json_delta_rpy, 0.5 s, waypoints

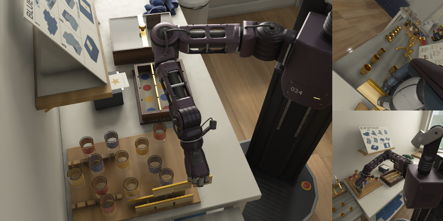R 462 -185 115, 5 5 -100, 71 70 7, 0, tips 13 34 104, 18 47 104, 3 47 106, -8 34 56, -18 33 50. Base. Camera 956 -32 1102, -54 -29 -79, -48 88 0

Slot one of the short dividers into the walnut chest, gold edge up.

{"arm": {"position": {"x": -81.0, "y": -60.1, "z": 23.7}, "rotation": {"roll": -1.2, "pitch": 0.3, "yaw": -1.0}, "thumb": {"thumb_x": 0.9, "thumb_y": 12.1, "thumb_z": -4.9}, "index": {"index_x": -1.1, "index_y": -6.4, "index_z": -3.2}, "middle": {"middle_x": 0.6, "middle_y": -5.6, "middle_z": -2.7}, "ring": {"ring_x": -0.4, "ring_y": 0.0, "ring_z": -0.2}, "little": {"little_x": 0.2, "little_y": 0.0, "little_z": 0.1}}, "base": {"forward": 0.2, "left": -0.1, "turn_left": 0.0}}
